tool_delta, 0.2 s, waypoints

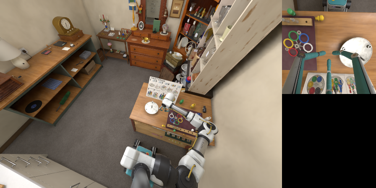R 268 1051 460, 1 100 2, -68 -1 73, 27, tips 0 -20 199, 17 10 199, -17 10 199. Base. Camera 1972, 0 84 55, 100 0 0

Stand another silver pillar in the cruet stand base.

R507417501501502500500t500500500i500500500m501500500 B500500500
